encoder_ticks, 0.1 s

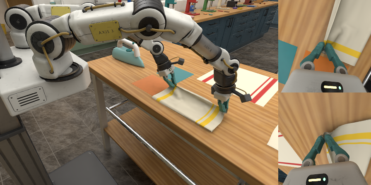R joints 46 71 18 56 -24 41 -115, 534 -527 921, 20 -14 -97, -98 -1 -20, 2. L joints -31 81 25 42 -14 32 -45, 524 -275 922, 21 -45 -87, -98 -13 -16, 2. Torso joints 760. Camera -76 -713 1344, 55 63 -54, 75 -66 0
2567,2861,2254,2689,1774,2515,738,2,1691,2975,2330,2526,1886,2415,1540,2,760

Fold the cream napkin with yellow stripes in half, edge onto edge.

2594,2799,2259,2769,1777,2511,732,3,1683,2907,2310,2605,1883,2423,1584,0,760
